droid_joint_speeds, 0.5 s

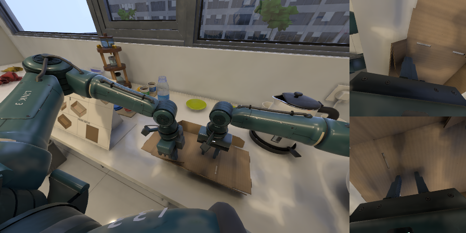R joints 88 16 -97 96 87 -83 84, 426 -6 15, 1 0 -100, 7 100 0, 36. L joints 106 42 -116 125 93 -64 -14, 353 120 31, 0 -13 -99, 100 -6 1, 0. Torso joints 247. Base. Head 20 38. Camera 109 30 437, 74 27 -62, 35 -94 0

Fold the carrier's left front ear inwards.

[0.00, 0.00, 0.00, 0.00, 0.00, 0.00, 0.00, 0.68, -0.01, 0.01, 0.01, -0.09, 0.03, -0.02, -0.10, 1.00, 0.000, 0.000, 0.000, 0.000, 0.00, 0.00]
